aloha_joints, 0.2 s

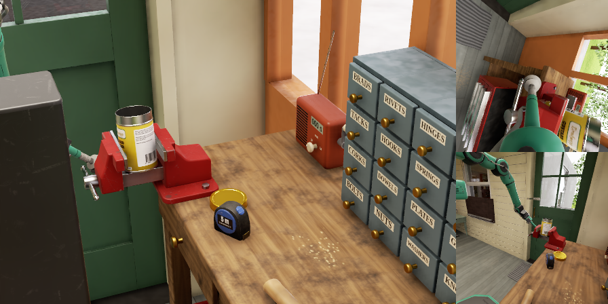R joints 9 79 8 67 85 -38 47, 616 -257 906, 29 -66 -69, 38 -59 72, 40. Torso joints 923. Camera -845 -48 1706, 83 -30 -47, -35 -94 -2
[0.161, 1.385, 0.148, 1.161, 1.484, -0.655, 0.819, 1.00, 0.923]

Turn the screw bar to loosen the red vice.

[0.166, 1.415, 0.158, 1.137, 1.456, -0.654, 0.847, 1.00, 0.923]
